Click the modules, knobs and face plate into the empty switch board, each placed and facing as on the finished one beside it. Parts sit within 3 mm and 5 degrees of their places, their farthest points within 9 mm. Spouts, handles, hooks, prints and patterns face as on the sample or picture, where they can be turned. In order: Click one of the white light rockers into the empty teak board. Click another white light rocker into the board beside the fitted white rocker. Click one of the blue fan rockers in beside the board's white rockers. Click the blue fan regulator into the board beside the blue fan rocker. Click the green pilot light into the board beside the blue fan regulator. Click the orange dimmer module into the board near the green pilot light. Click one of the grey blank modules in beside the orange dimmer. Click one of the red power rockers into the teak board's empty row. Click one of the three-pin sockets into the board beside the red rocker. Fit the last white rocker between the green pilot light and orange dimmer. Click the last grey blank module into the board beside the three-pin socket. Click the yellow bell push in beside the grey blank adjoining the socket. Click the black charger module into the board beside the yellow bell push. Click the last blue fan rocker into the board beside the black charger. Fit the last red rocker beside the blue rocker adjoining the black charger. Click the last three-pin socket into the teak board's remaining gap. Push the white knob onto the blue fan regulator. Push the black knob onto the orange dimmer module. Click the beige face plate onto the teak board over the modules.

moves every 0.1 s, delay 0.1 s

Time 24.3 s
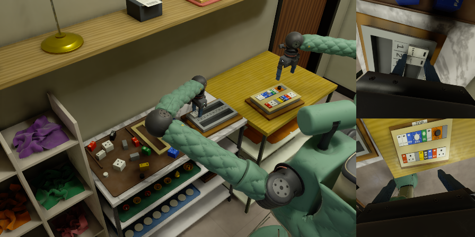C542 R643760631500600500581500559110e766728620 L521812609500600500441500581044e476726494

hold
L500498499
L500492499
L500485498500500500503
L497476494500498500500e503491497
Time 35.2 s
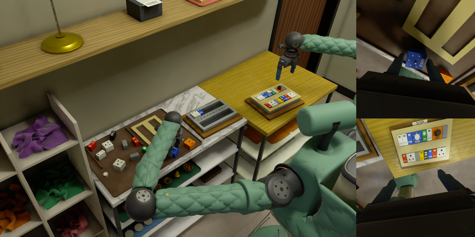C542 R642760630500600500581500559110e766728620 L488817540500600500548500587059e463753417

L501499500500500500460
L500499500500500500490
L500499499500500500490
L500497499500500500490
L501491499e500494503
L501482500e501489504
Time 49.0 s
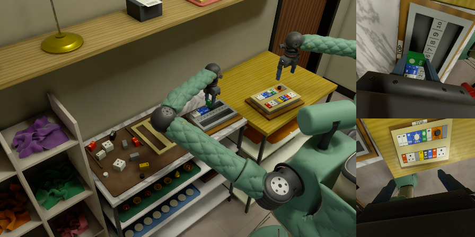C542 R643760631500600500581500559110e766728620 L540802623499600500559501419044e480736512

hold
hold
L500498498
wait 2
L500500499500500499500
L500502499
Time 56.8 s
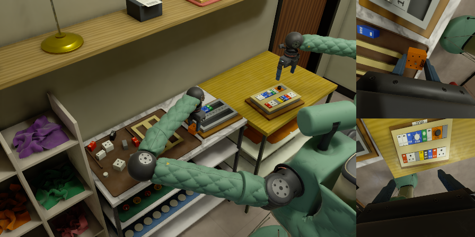C542 R642760631500600500581500559110e766728620 L517799569500600499573500432044e462740455

L529498551501505499500e513492563
L529499551501505500500e516494564
L529499551501505500500e518496562
L529498551501504500500e520498560
L529499551501505500500e523500560
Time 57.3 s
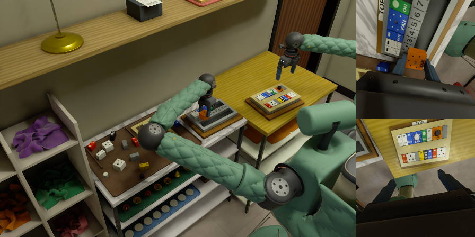C542 R642760631500600500581500559110e766728620 L531799594500600499567500426044e470735487

L529500551501505500500e525502558
L528500549501504500500e526504555
L524501542500504500500e524505547
L519502534500503500500
L513504524501502500500
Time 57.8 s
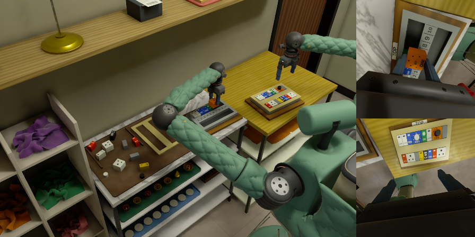C542 R643760631500600500581500559110e766728620 L547800623500600499560499420044e482734515

L507505513
L503503505
hold
hold
hold
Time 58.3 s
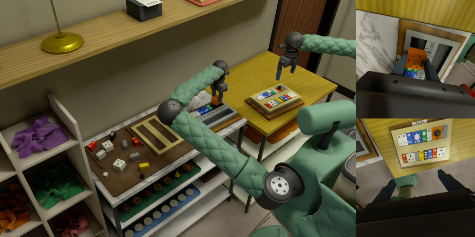C542 R642760631500600500581500559110e766727620 L551802631500600500559500419044e486736522

hold
hold
L499499498
hold
hold
L500498498
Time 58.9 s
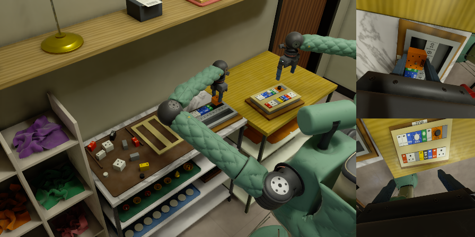C542 R643760631500600500581500559110e766727620 L551802631500600500559500419044e486736522

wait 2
L500500498
L500503498500501500500
L500505499
L500507499
L500510499
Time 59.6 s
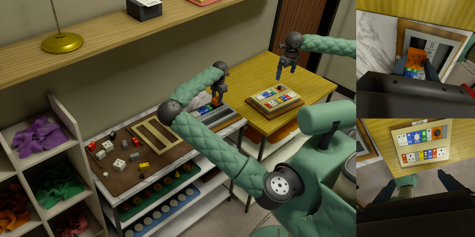C542 R643760631500600500581500559110e766727620 L551804631500600500558500418044e486737522

L500513498
L500514498
L500514499
L500515498
L500519498e501512507
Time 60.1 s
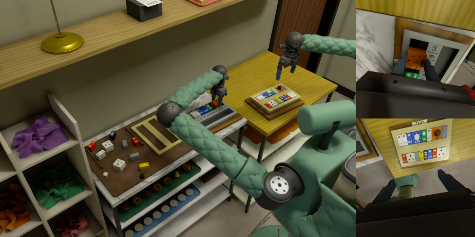C542 R643760631500600500581500559110e766727620 L551810631500600500558500419044e485740523

L500520498e501511506
L500523498
L500520498
L500519498
L499511498
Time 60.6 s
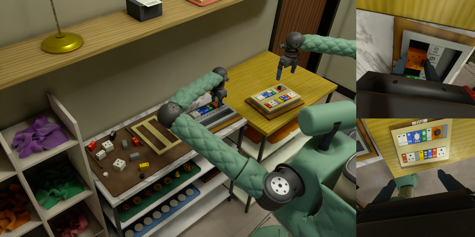C542 R643760630500600500581500559110e766727620 L551812631500600501558501419044e485741524

L499502498
L500501498
L500500498
hold
hold
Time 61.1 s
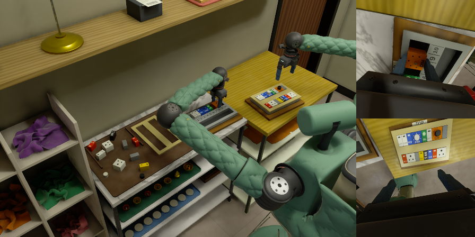C542 R642760631500600500581500559110e766728620 L551812631500600501558501419044e485741523

L500500498499500499512
hold
hold
L500499498500500500500
L500497498
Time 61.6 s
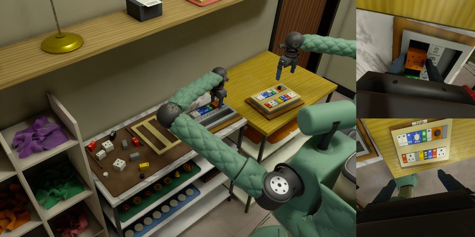C542 R642760631500600500581500559110e766728620 L551813631500600500558500419056e485741523

L500490498
L498482498500500500503
L491473494
L481470487500501500500
L465474477500502500500e485494473
